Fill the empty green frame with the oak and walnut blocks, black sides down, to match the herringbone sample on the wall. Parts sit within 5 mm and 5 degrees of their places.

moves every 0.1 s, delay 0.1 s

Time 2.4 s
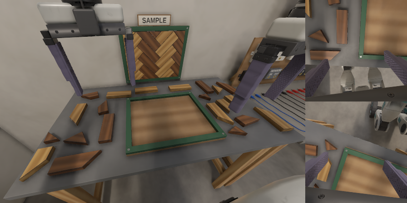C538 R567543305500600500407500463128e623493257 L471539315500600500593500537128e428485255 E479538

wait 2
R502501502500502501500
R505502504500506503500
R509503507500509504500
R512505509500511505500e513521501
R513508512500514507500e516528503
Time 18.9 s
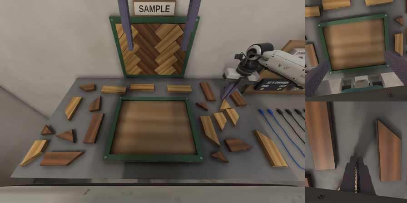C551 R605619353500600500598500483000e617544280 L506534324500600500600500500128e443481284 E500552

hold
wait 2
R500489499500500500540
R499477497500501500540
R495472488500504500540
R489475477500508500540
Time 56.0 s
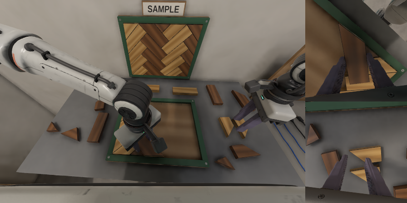C551 R589600301500600500526500597040e638535244 L493607284500600500429500429048e423517300 E500552

hold
R499500500
hold
R500500501 L499500500
hold
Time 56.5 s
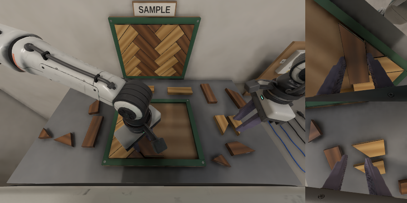C551 R589600301500600500526500597040e638535245 L493607284500600500429500429048e423517300 E500552

hold
L500501500
L501505500
L501509500
L501511500
L500510500
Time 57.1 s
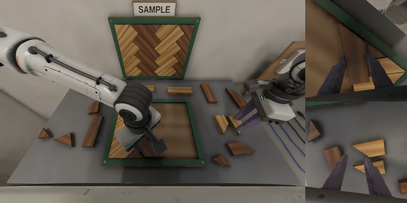C551 R589600301500600500526500597040e638535245 L493610284500600500429500429048e424518300 E500552

L499509499498500502500
L498509499496500504500
L498507500495500505500
L499504500496500504510
L500502500498500502506
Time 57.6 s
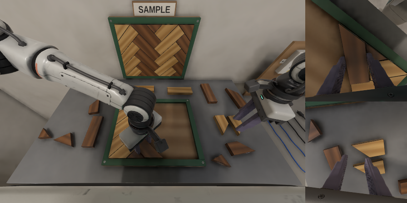C551 R589600301500600500526500597040e638535245 L492615284495600495429493430048e427522302 E500552

hold
hold
hold
hold
R500501502500501500519
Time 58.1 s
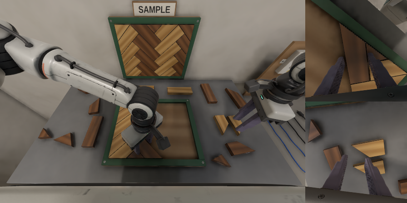C551 R589600301500600500526500597040e638535245 L492615284493600493430490430054e428522302 E500552

R500502514500508500500 L498500498
R499504528500517500500 L496498497
R498507544500526500500 L496487500503500497500
R498509556500532500500 L493476504505502495505
R498509560500535500500 L477480510504509495500
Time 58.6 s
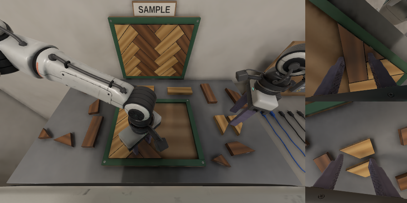C551 R588602313500600500548500588059e635538254 L491613283495600495429493430054e425520301 E500552

R498509560501537499500 L460490515503517497500e447493480
R497508553501538499500 L446498518501521498500e439497470
R498508546501538499500 L440501519500524500500e437501463
R499510549502533499500 L439501519500528501500e443506459
R499511554502526499500 L440502520500530501500e451507457
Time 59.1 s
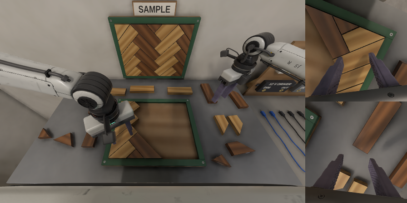C551 R587607343500600498593501536059e621542277 L469607292501600500411501455059e397517287 E500552

R499510547501519499500 L439506520500526501500e457511455
R499508534501513499500 L441509519500520501500e466512458
R500504517502507499500 L452509515500514501500e477511468
L467507511500509501500e486507479
L483504506500505501500e495502491
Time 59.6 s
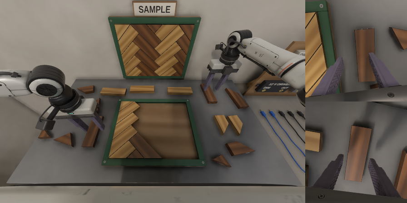C551 R587612363500600499600500503059e604543291 L436611302501600500400501497059e374524262 E500552

hold
R500500501 L500500501
hold
R500501500
R500506501
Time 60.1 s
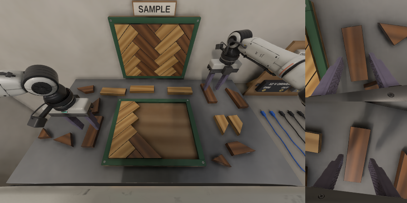C551 R587612364501600500600499503059e604543291 L433611303500600500400500500059e374523262 E500552

R501511501500500501500
R501513501
R500513501
R499510500
R500507500500500500460
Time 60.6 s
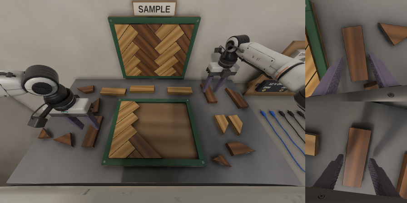C551 R587617364500600500600500503059e603546291 L433611303500600500400500500059e374523262 E500552

R501503500500500500460
R500501500500500500460
hold
hold
R500500500500500500490
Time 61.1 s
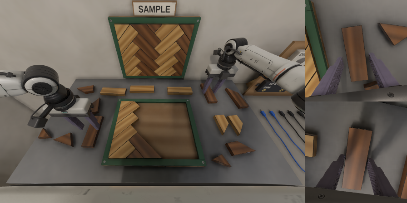C551 R587619364500600500600500503049e603546291 L433611303500600500400500500059e374523262 E500552

R500498500500500500490
R500487500500500500490
R499475499
R493468495
R485468490500499500500
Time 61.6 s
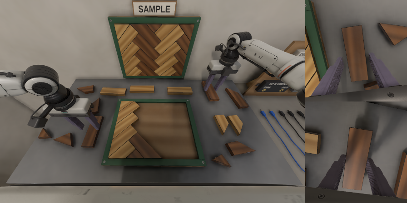C551 R586610363500600500600500503049e605543290 L433611303500600500400500500059e374523262 E500552

R474478481500495500500
R464490474499490500500
R457498469499488500500e505498497
R453500467499488500500e502500498
R452501465499488500500
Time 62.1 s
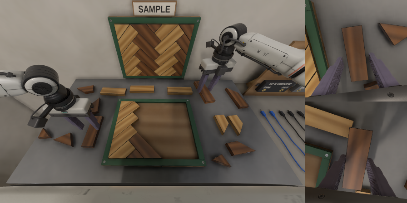C551 R566604349501600501598499520049e609541288 L433612303500600500400500500059e374524262 E500552

R451501465499488501500
R451501466499489501500
R451501466499489501500
R451501466499489500500
R451501466499489500500
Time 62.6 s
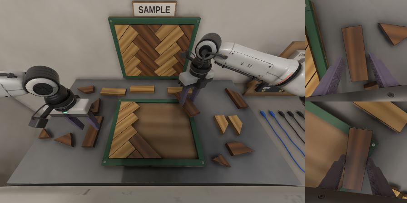C551 R541605332500600500592500539049e605544290 L433612303500600500400500500059e374524262 E500552

R452500466500488500500
R452500465500488501500
R452501466499486501500
R452502466499485500500
R453504467500488500500
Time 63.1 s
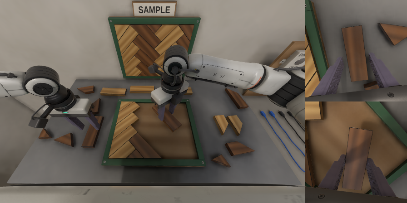C551 R512605311501600500578500562049e585546299 L433612303500600500400500500059e374524262 E500552

R455507468500492501500
R464507475500494501500
R476506483500496501500
R488503491
L500500500
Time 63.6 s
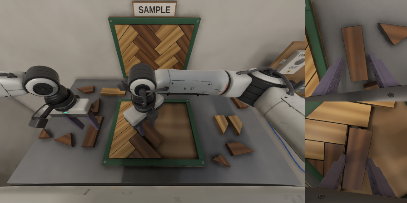C551 R496609299500600500571500570049e571549302 L433612303500600500400500500059e374524262 E500552

R500500500
hold
hold
R500503500
R500507500500499500500 L500501500
R500509500 L500506500
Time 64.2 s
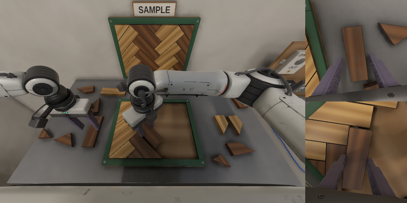C551 R495609299500600500571500570049e570549302 L433612303500600500400500500059e374524262 E500552

R500509501 L500511500
R499509501498500502500 L500513500
R499509501496500504500 L500512500
R499507501495500505500 L500509500
R499504501496500504510 L500506500501500500460
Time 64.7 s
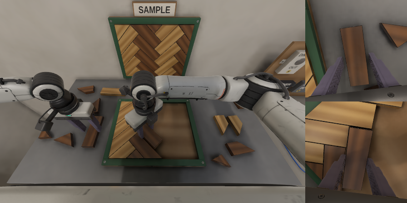C551 R495614300497600497571504571049e572553301 L433617303500600500400500500059e374525263 E500552

R499502500498500502506 L500504500501500500460
L500501500500500500460
hold
hold
L500500500500501500460
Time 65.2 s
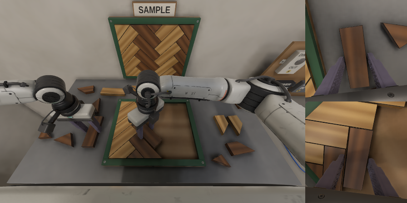C551 R495616300493600493570510570055e574554300 L433619303500600500400500500049e374526264 E500552

L500498500500501500490
R499500498 L500487500500500500490
R498498497 L502474501500500500490
R500487499502500498500 L510467502
R506477503504501495504 L520468504500498500500
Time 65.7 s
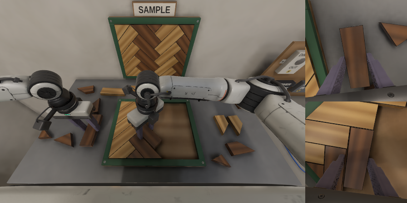C551 R494615299494600494570509570055e573553300 L434612303500600500400500501048e374523263 E500552

R522480510504503495500 L536480508500488500500
R538489516504506496500 L549493511500478500500e534485543
R551496521502508498500 L557500513499475500500e542488547
R556499522500508499500 L559501513500476500500e547490544
R557500523500508500500 L559501513501474499500e550494539
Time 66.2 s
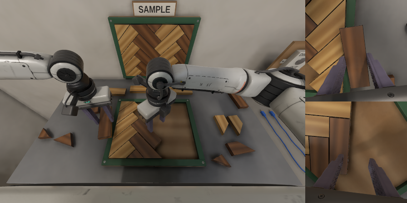C551 R513607307500600500577500563059e590547297 L458604309499600499405499470048e394516285 E500552

R557501523500509500500 L559502513501472499500e550497533
R557501522499509500500 L559505513500476499500e553502529
R557501522499508499500 L556507512500483499500e553506524
R558500523500508499500 L545507510501488499500e542506516
R558500524501509499500 L531506507501492499500
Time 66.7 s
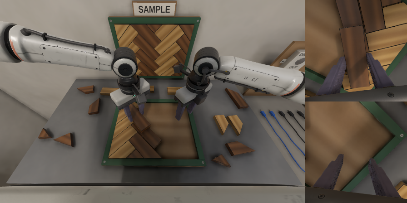C551 R541607318500600499586501552059e609546287 L487607315499600499424499435048e417516298 E500552

R557500523501509500500 L516503504501496499500
R556500523500509500500
R557500523500509499500 L500500501
R557501523500508499500
R557501523500508499500e509492490
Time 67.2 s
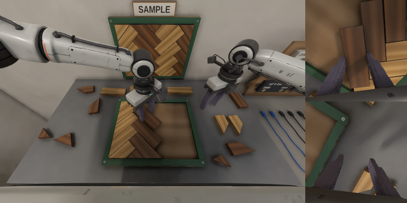C551 R576607332500600500594500535059e624543273 L495608317500600500429500430048e425518301 E500552

R557500524501509499500
R557500524501511499500
R557502523501512500500
R556505524501510500500
R554508523501506499500
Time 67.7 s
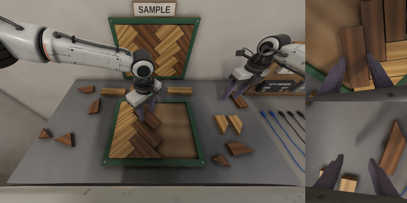C551 R605608344499600499598501518059e625541272 L495608317500600500429500430048e425518301 E500552

R543509518501504499500
R529507513501503499500
R515504507
hold
R499500501500500499500
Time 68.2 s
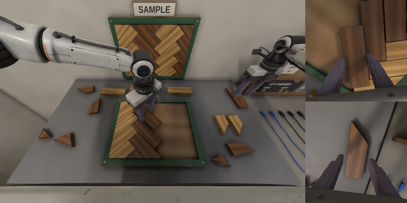C551 R625612352499600500599501510059e621542277 L495608317500600500429500430048e425518301 E500552

hold
hold
hold
hold
L500503500
